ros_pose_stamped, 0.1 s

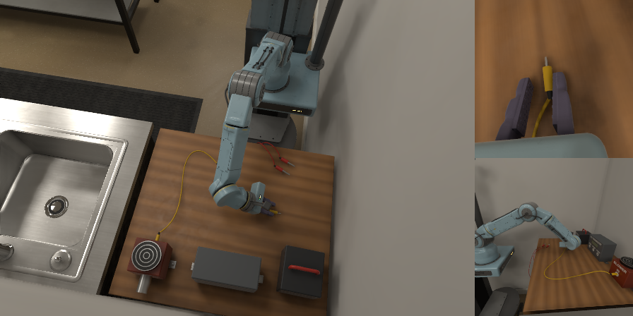R 689 70 19, 5 82 -56, 100 -5 0, 25. Base. Camera 1028 -11 1129, -42 -5 -90, -17 99 2
pose: {position: {x: 0.6895, y: 0.0701, z: 0.0187}, orientation: {x: -0.641, y: -0.609, z: -0.340, w: 0.321}}
gripper: {position: 0.0246}
base: {forward: 0.0000, left: 0.0000, turn_left: 0.000}

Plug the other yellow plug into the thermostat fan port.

pose: {position: {x: 0.6901, y: 0.0711, z: 0.0147}, orientation: {x: -0.642, y: -0.608, z: -0.340, w: 0.320}}
